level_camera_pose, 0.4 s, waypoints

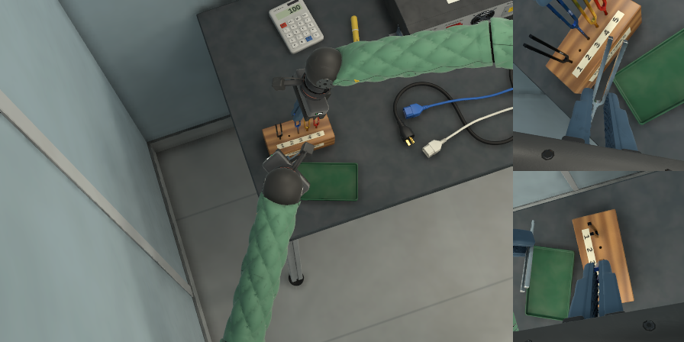R -34 1589 690, -32 94 -10, -29 0 96, 4. L -57 1632 580, 4 83 55, 63 41 -66, 14. Camera 1757, -8 94 33, 100 8 0
R492897423468594490471500596004 L486908395504583555563541434014

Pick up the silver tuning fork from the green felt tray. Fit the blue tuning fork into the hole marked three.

R492897423468594490471500596000 L479902397506569572579541454000
